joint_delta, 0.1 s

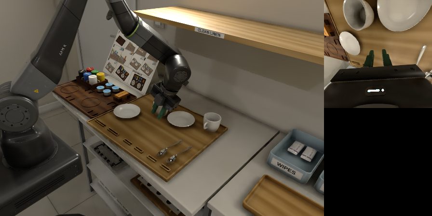R joints 24 44 84 21 65 -36, 489 -181 944, -3 36 -93, 1 -93 -37, 24. Torso joints 508. Base. Camera -119 -700 1459, 66 54 -52, 65 -76 4

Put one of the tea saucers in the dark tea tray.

R533519463445492504500 B500500500
